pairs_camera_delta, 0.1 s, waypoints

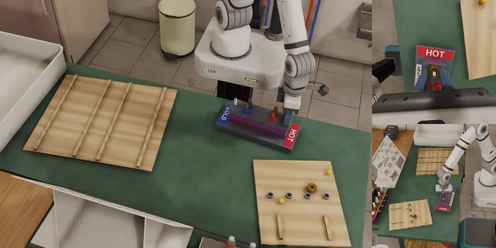R 329 -21 1462, 0 68 73, -20 72 -67, 26. Base. Camera 1156, 0 -68 -74

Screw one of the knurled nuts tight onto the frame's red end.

position x=+1 y=+0 z=+0 rotation rx=+0.0 ry=+20.6 rz=+21.7 grip=-13 | base forward=+0 left=+0 turn_left=+0.0
